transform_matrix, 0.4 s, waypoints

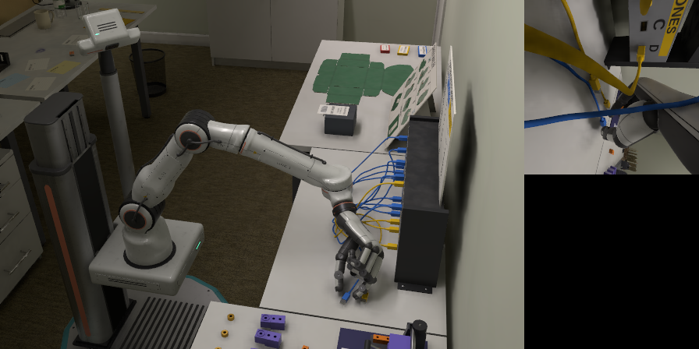R 728 -202 28, -24 -72 -65, 95 -31 0, 13, tips 21 42 177, 22 90 178, 9 61 105, -14 57 94, -30 55 84. Base. Camera 818 -1356 1144, -22 81 -55, 97 24 -3
matrix: 0.200 0.950 -0.238 0.728 0.615 -0.311 -0.725 -0.202 -0.763 -0.001 -0.646 0.028; gripper: 0.013; thumb: 0.021 0.042 0.177; index: 0.022 0.090 0.178; middle: 0.009 0.061 0.105; ring: -0.014 0.057 0.094; little: -0.030 0.055 0.084
base: 0.000 0.000 0.000

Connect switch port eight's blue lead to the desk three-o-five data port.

matrix: 0.201 0.951 -0.236 0.728 0.614 -0.310 -0.726 -0.203 -0.763 0.000 -0.646 0.015; gripper: 0.010; thumb: 0.021 0.044 0.177; index: 0.022 0.089 0.178; middle: 0.008 0.061 0.106; ring: -0.014 0.057 0.093
